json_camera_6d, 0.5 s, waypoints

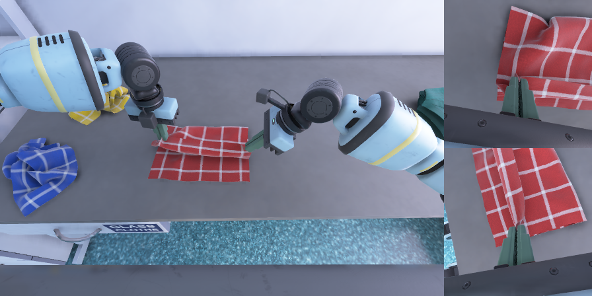R 77 -5 531, -56 42 71, 14 -80 58, 2. L -166 -36 552, -1 58 81, 99 12 -8, 2. Base. Head 0 54. Camera 1263, 0 -58 -81
{"right": {"position": [0.077, -0.005, 0.531], "rotation": [-0.816, -0.426, -0.390, 0.139, -0.801, 0.583], "gripper": 0.002}, "left": {"position": [-0.166, -0.036, 0.552], "rotation": [0.146, -0.802, 0.579, 0.989, 0.123, -0.080], "gripper": 0.002}, "base": [0.000, 0.000, 0.000], "head": [-0.001, 0.951]}

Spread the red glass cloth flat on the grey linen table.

{"right": {"position": [0.074, 0.023, 0.536], "rotation": [-0.811, -0.446, -0.379, 0.139, -0.776, 0.615], "gripper": 0.004}, "left": {"position": [-0.170, -0.008, 0.556], "rotation": [0.146, -0.780, 0.609, 0.989, 0.118, -0.086], "gripper": 0.001}, "base": [0.000, 0.000, 0.000], "head": [-0.001, 0.950]}
